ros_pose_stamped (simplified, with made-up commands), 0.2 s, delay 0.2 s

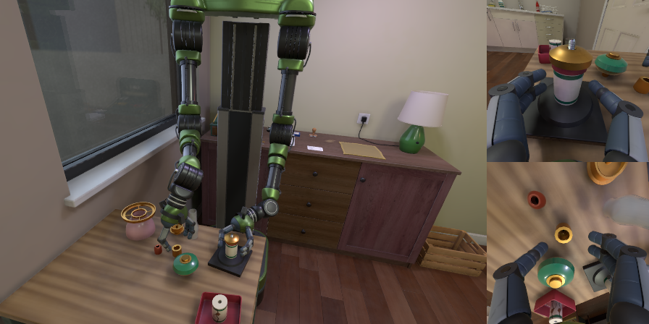R 570 -100 827, -6 4 -100, -85 52 7, 61, tips 0 -40 146, 12 39 146, -12 39 146. L 546 84 810, 97 -18 -17, -18 -98 0, 64, tips 0 41 146, 12 -40 147, -12 -40 147. Base. Camera 1175 179 1420, -91 -11 -41, -14 99 6
right_pose: {position: {x: 0.5700, y: -0.0998, z: 0.8271}, orientation: {x: 0.491, y: -0.871, z: -0.033, w: 0.018}}
right_gripper: {position: 0.0614}
right_thumb: {thumb_x: 0.0000, thumb_y: -0.0397, thumb_z: 0.1456}
right_index: {index_x: 0.0115, index_y: 0.0388, index_z: 0.1464}
right_middle: {middle_x: -0.0115, middle_y: 0.0387, middle_z: 0.1463}
left_pose: {position: {x: 0.5458, y: 0.0837, z: 0.8098}, orientation: {x: 0.762, y: -0.072, z: 0.641, w: 0.058}}
left_gripper: {position: 0.0642}
left_thumb: {thumb_x: 0.0000, thumb_y: 0.0410, thumb_z: 0.1457}
left_index: {index_x: 0.0115, index_y: -0.0405, index_z: 0.1469}
left_middle: {middle_x: -0.0115, middle_y: -0.0403, middle_z: 0.1467}
base: {forward: 0.0000, left: 0.0000, turn_left: 0.000}

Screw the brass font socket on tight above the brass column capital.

right_pose: {position: {x: 0.5712, y: -0.1085, z: 0.8199}, orientation: {x: 0.484, y: -0.874, z: -0.031, w: 0.018}}
right_thumb: {thumb_x: 0.0000, thumb_y: -0.0400, thumb_z: 0.1456}
right_index: {index_x: 0.0115, index_y: 0.0384, index_z: 0.1464}
right_middle: {middle_x: -0.0115, middle_y: 0.0391, middle_z: 0.1463}
left_pose: {position: {x: 0.5454, y: 0.0836, z: 0.8100}, orientation: {x: 0.762, y: -0.072, z: 0.641, w: 0.058}}
left_gripper: {position: 0.0645}
left_thumb: {thumb_x: 0.0000, thumb_y: 0.0413, thumb_z: 0.1457}
left_index: {index_x: 0.0115, index_y: -0.0412, index_z: 0.1470}
left_middle: {middle_x: -0.0115, middle_y: -0.0406, middle_z: 0.1468}
